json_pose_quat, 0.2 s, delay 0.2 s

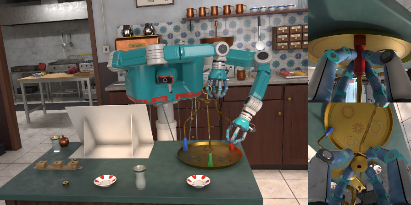R 416 87 296, 0 -11 -99, 96 -27 3, 31, tips 0 -22 123, 22 0 123, 0 22 123, -22 0 123. L 414 173 53, 1 -61 -79, 69 58 -44, 12, tips 0 13 123, 15 0 123, 0 -12 123, -12 0 123. Base. Camera 1558 -651 575, -91 34 -22, 36 93 -7
{"right": {"position": [0.416, 0.087, 0.296], "rotation": [0.042, 0.797, 0.601, -0.034], "gripper": 0.031, "thumb": [0.000, -0.022, 0.123], "index": [0.022, 0.000, 0.123], "middle": [0.000, 0.022, 0.123], "ring": [-0.022, 0.000, 0.123]}, "left": {"position": [0.414, 0.173, 0.053], "rotation": [0.125, 0.348, 0.880, -0.299], "gripper": 0.012, "thumb": [0.000, 0.013, 0.123], "index": [0.015, 0.000, 0.123], "middle": [0.000, -0.012, 0.123], "ring": [-0.012, 0.000, 0.123]}, "base": [0.000, 0.000, 0.000]}

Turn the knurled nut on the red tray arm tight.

{"right": {"position": [0.417, 0.087, 0.296], "rotation": [0.046, 0.909, 0.412, -0.025], "gripper": 0.017, "thumb": [0.000, -0.014, 0.121], "index": [0.011, 0.000, 0.120], "middle": [0.000, 0.013, 0.120], "ring": [-0.012, 0.000, 0.120]}, "left": {"position": [0.414, 0.174, 0.048], "rotation": [0.127, 0.348, 0.879, -0.301], "gripper": 0.000, "thumb": [0.002, -0.008, 0.110], "index": [-0.018, 0.005, 0.098], "middle": [0.006, 0.016, 0.102], "ring": [0.017, 0.005, 0.100]}}
